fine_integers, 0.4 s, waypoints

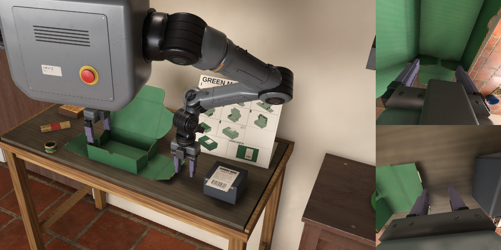R 251 -207 52, 0 -1 -100, -21 -98 1, 48. L 346 168 90, 2 0 -100, -98 22 -2, 93. Base. Camera -844 -468 927, 83 19 -52, 24 -97 2
25144,-20658,5179,31128,-3347,-26,4795,34568,16763,9038,-19560,24422,-173,9264,0,0,0

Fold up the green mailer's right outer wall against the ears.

25763,-16901,7679,31276,-3372,8,4966,34209,16933,7657,-19603,24548,-58,9400,-3,11,-1
